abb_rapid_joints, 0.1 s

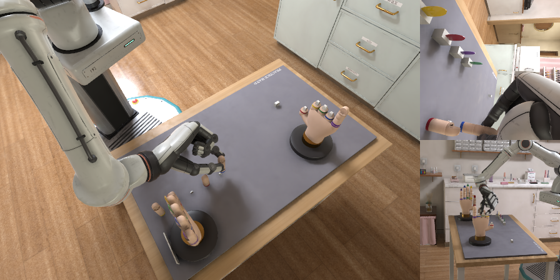R joints 26 55 83 -92 -93 6, 695 -55 821, 65 45 -62, -55 83 2, 4, tips 21 47 177, 22 82 179, 9 63 94, -14 58 83, -30 58 75. Torso joints 518. Base. Camera 884 -257 1373, -38 37 -85, 79 61 -8
MoveAbsJ [26.2,55.3,82.7,-91.8,-92.9,5.7], vmax, fine, tool0;
g_MoveTo 3.8;
Set_thumb [21.1,47.4,176.8];
Set_index [22.4,82.2,178.6];
Set_middle [9.1,62.9,94.2];
Set_ring [-13.8,57.6,83.2];
Set_little [-30.4,57.8,75.3];
Set_torso [518.3];
Set_base [0.0,0.0,0.0];

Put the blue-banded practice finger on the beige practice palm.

MoveAbsJ [23.5,49.8,88.1,-91.6,-84.4,7.9], vmax, fine, tool0;
g_MoveTo 0.0;
Set_thumb [23.2,67.4,170.7];
Set_index [25.1,64.5,171.9];
Set_middle [9.1,62.9,90.2];
Set_ring [-13.9,58.4,80.5];
Set_little [-30.4,58.8,72.3];
Set_base [0.0,0.1,0.0];
